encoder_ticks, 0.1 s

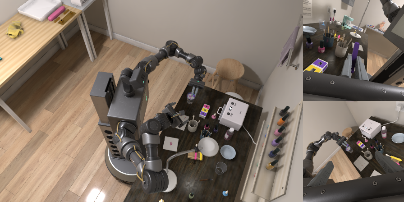R joints 125 45 -57 138 -67 19 -7, 367 -98 449, 41 69 -60, 68 -66 -31, 110. L joints 60 66 -66 101 -43 55 -126, 456 250 152, -14 -97 -21, -98 11 13, 11. Torso joints 606. Base. Camera 347 -784 1583, -11 54 -83, 98 18 -2
3473,2562,1404,3619,1289,2268,1974,110,2734,2794,1296,3201,1559,2676,611,11,606,0,0,2048

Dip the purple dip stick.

3474,2561,1405,3619,1290,2268,1975,110,2721,2790,1281,3172,1563,2694,580,0,606,0,0,2048
